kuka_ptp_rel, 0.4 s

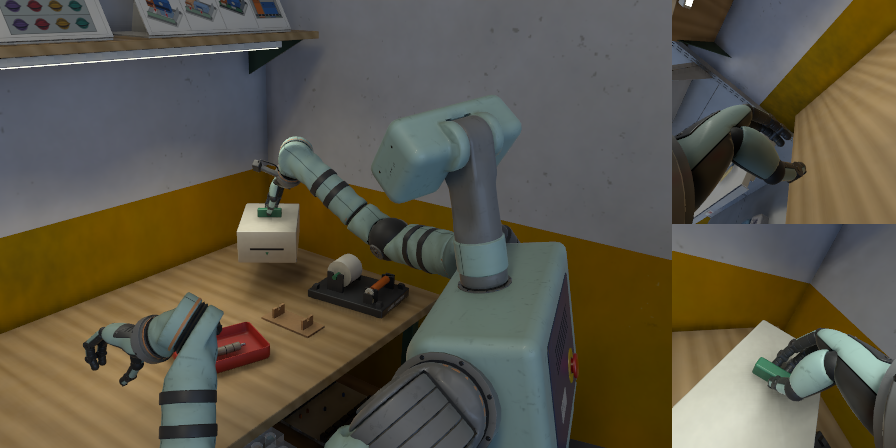R joints 70 49 3 59 47 -107 93, 695 -510 1005, 31 14 -94, 41 -91 0, 10, tips 13 29 104, 21 51 104, 3 52 104. L joints 50 26 -13 124 46 -118 73, 578 160 976, 42 0 -91, -91 -1 -42, 34, tips 13 -16 104, 18 -62 105, 4 -63 105. Torso joints 175. Base. Camera -41 738 1502, 38 -86 -35, -91 -41 1

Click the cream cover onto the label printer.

R: PTP_REL {A1 -10.94, A2 5.57, A3 9.86, A4 15.26, A5 19.14, A6 -8.30, A7 -9.55}
R: GRIP(0.0)
L: PTP_REL {A1 0.02, A2 0.05, A3 0.10, A4 -0.02, A5 0.09, A6 0.03, A7 -0.04}
